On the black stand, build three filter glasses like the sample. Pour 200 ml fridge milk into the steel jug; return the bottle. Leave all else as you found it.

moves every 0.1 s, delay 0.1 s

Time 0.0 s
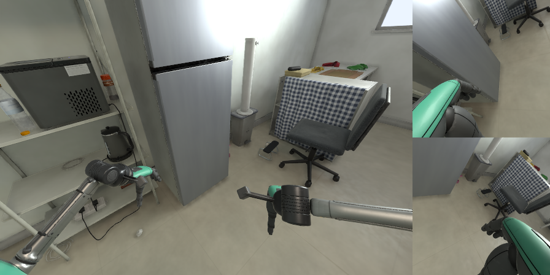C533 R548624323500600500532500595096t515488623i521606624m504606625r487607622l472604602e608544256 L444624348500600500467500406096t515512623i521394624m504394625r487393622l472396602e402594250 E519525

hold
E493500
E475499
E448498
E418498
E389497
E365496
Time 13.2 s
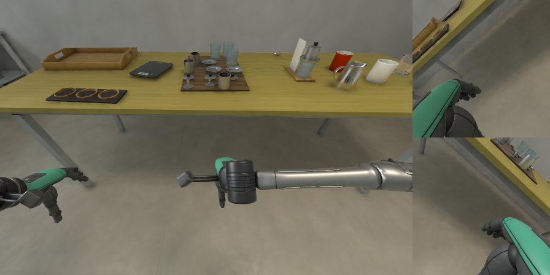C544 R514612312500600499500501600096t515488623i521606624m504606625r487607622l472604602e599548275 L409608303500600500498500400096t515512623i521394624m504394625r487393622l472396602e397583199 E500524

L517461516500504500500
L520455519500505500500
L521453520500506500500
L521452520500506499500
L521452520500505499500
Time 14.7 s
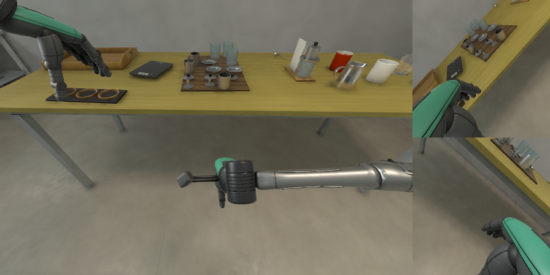C544 R514612312500600499500501600096t515488623i521606624m504606625r487607622l472604602e599548275 L440538333499600499471499404096t515512623i521394624m504394625r487393622l472396602e394550262 E500524

L515464513501504499500e514471518
L510477509e508478510
L505487505501501500500e503487503
hold
hold
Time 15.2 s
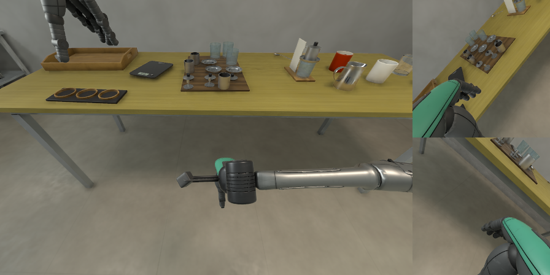C544 R514612312500600499500501600096t515488623i521606624m504606625r487607622l472604602e599548276 L446525339500600500466500406096t515512623i521394624m504394625r487393622l472396602e400536271 E500524

hold
hold
Lr500502500
Li501500500m501500500r500520501l501508504
Li502500500r501552487l503537506
Lm502500500r502563458l507561486
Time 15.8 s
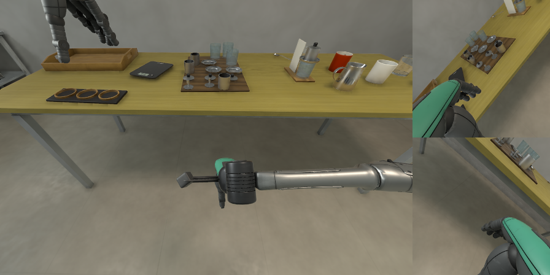C544 R514612312500600499500501600096t515488623i521606624m504606625r487607622l472604602e599548276 L446525339500600500466500406096t515512623i522394624m504394625r487405623l472400605e400536271 E500524

Li502500500r502544447l507556457
Lr502516459l505528452
Lr501502485l501504470
Lr500500498l500499493
Lr500500498l500500498
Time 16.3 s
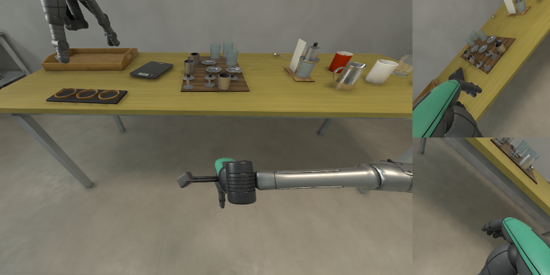C544 R514612312500600499500501600096t515488623i521606624m504606625r487607622l472604602e599548276 L446525339500600500466500406096t515512623i524395624m506394625r490460570l479461561e400536270 E500524

Lr500500498l500500498e493492494
Lr500500498l500500498e487483489
Lr500500498e485480485
L500499500e487480485
Le490480487
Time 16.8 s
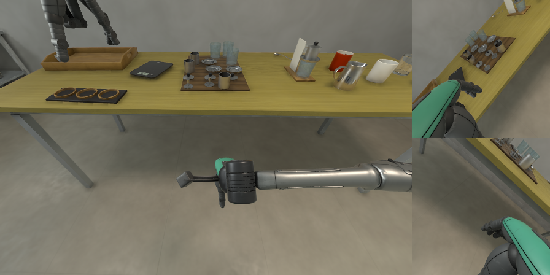C544 R514612312500600499500501600096t515488623i521606624m504606625r487607622l472604602e599548275 L446525338500600500466500406096t515512623i524395624m506394625r490460567l479461560e395528265 E500524

Le491482487
Le492482487
Le493482487
Le495481489
Re501499500 L500498499e496483489
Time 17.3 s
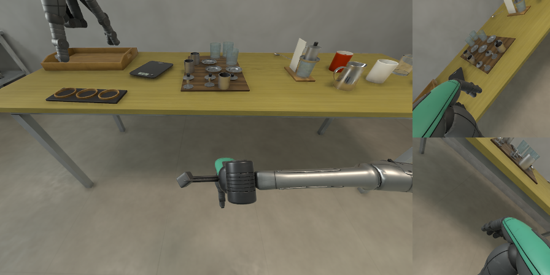C544 R514612312500600499500501600096t515488623i521606624m504606625r487607622l472604602e599548275 L445525339500600500466500406096t515512623i524395624m506394625r490460567l479461560e391518259 E500524

Le499490495
hold
hold
hold
hold
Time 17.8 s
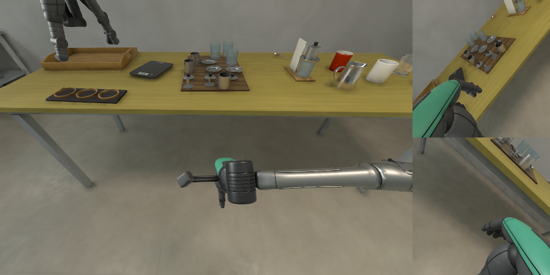C544 R514612312500600499500501600096t515488623i521606624m504606625r487607622l472604602e599548276 L445524338500600500466500406096t515512623i524395624m506394625r490460567l479461560e391516257 E500524

hold
Ri501500500r500495501
Rm501500500r500472499l501485506
Ri502500500m502500500r501440477l505454502
Rr502440452l507436478
Rr504464447l506451454
Rl504479458
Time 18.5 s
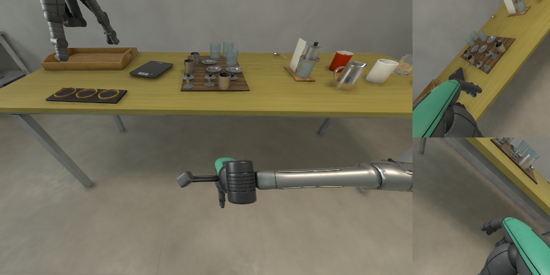C544 R514612312500600499500501600096t515488623i523605624m506606625r488549601l475559605e599548276 L445525338500600500466500406096t515512623i524395624m506394625r490460567l479461560e391516257 E500524

Rr500500487l501498479
Rl500502494
Rr500500499l500501497
R499500499500500501500l500501497
R497501497498501503500l501500498
R495501495496502506500
